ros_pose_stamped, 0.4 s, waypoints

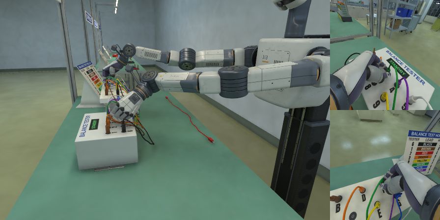R 821 -413 183, 23 35 -91, 76 -64 -6, 0, tips 15 34 124, 16 55 126, 6 45 63, -10 42 56, -22 42 51. L 807 -21 131, 67 -22 -71, -35 -93 -5, 0, tips 18 -37 125, 16 -57 126, 7 -45 63, -10 -43 56, -22 -41 51. Camera 781 760 421, -22 -92 -33, -97 24 0
right_pose: {position: {x: 0.8211, y: -0.4127, z: 0.1832}, orientation: {x: -0.889, y: -0.406, z: -0.180, w: 0.116}}
right_gripper: {position: 0.0004}
right_thumb: {thumb_x: 0.0147, thumb_y: 0.0342, thumb_z: 0.1243}
right_index: {index_x: 0.0161, index_y: 0.0548, index_z: 0.1258}
right_middle: {middle_x: 0.0065, middle_y: 0.0446, middle_z: 0.0633}
right_ring: {ring_x: -0.0099, ring_y: 0.0424, ring_z: 0.0563}
right_little: {little_x: -0.0220, little_y: 0.0416, little_z: 0.0513}
left_pose: {position: {x: 0.8070, y: -0.0208, z: 0.1307}, orientation: {x: 0.908, y: -0.174, z: 0.378, w: 0.046}}
left_gripper: {position: 0.0000}
left_thumb: {thumb_x: 0.0181, thumb_y: -0.0369, thumb_z: 0.1248}
left_index: {index_x: 0.0164, index_y: -0.0573, index_z: 0.1259}
left_middle: {middle_x: 0.0068, middle_y: -0.0450, middle_z: 0.0632}
left_ring: {ring_x: -0.0105, ring_y: -0.0431, ring_z: 0.0563}
left_little: {little_x: -0.0220, little_y: -0.0413, little_z: 0.0508}

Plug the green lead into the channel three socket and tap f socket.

right_pose: {position: {x: 0.7978, y: -0.4350, z: 0.2182}, orientation: {x: -0.888, y: -0.416, z: -0.163, w: 0.106}}
right_gripper: {position: 0.0121}
right_thumb: {thumb_x: 0.0147, thumb_y: 0.0280, thumb_z: 0.1243}
right_index: {index_x: 0.0142, index_y: 0.0676, index_z: 0.1250}
right_middle: {middle_x: 0.0065, middle_y: 0.0436, middle_z: 0.0733}
right_ring: {ring_x: -0.0098, ring_y: 0.0404, ring_z: 0.0634}
right_little: {little_x: -0.0210, little_y: 0.0396, little_z: 0.0583}
left_pose: {position: {x: 0.7780, y: -0.0153, z: 0.1596}, orientation: {x: 0.913, y: -0.193, z: 0.358, w: 0.035}}
left_gripper: {position: 0.0128}
left_thumb: {thumb_x: 0.0145, thumb_y: -0.0263, thumb_z: 0.1241}
left_index: {index_x: 0.0149, index_y: -0.0671, index_z: 0.1253}
left_middle: {middle_x: 0.0067, middle_y: -0.0434, middle_z: 0.0712}
left_ring: {ring_x: -0.0105, ring_y: -0.0411, ring_z: 0.0643}
left_little: {little_x: -0.0209, little_y: -0.0394, little_z: 0.0591}
